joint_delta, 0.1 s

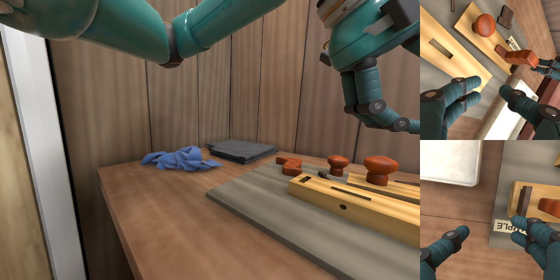R joints 114 53 -75 71 96 -93 -59, 619 -175 111, 0 0 -100, -22 98 0, 54, tips 0 -36 145, 12 35 146, -12 35 146. L joints 109 69 -63 128 -98 66 38, 472 38 175, 36 -44 -82, 52 -64 57, 23, tips 0 21 146, 12 -19 147, -12 -19 147. Torso joints 390. Base. Head 49 10. Camera 158 70 172, 65 74 -17, 75 -66 0

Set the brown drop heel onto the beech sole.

R499504501505500501501501t500500500i500500500m500500500 L502498500500500502502499t500500499i500500500m500500500 B524528552
